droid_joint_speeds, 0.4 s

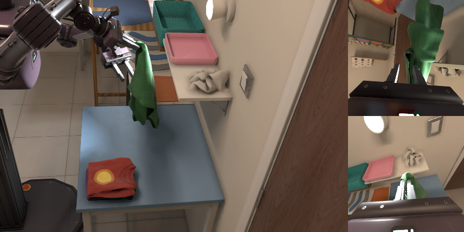R joints 143 34 -106 130 -72 -14 13, 500 -71 557, 83 11 -54, -1 -98 -20, 5. L joints 29 33 -31 125 -53 -23 65, 474 -47 409, 44 -82 -37, 88 47 0, 36. Torso joints 831. Base. Camera 410 -1249 1203, 17 76 -63, 99 -14 9

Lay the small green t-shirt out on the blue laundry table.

[0.00, 0.00, 0.00, 0.00, 0.00, 0.00, 0.00, 0.94, 0.06, -0.13, -0.11, -0.14, 0.06, -0.08, -0.10, 0.67, 0.000, 0.000, 0.000, 0.000]
